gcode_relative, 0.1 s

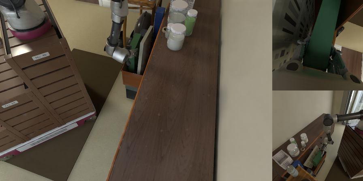R 800 -91 481, 61 55 -57, -68 73 -2, 49. Camera 353 -948 1386, 28 49 -83, 88 -48 1

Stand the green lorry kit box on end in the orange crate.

G91 G1 X0.2 Y0.3 Z0.0 A0.0 B0.0 C0.0 S61.8
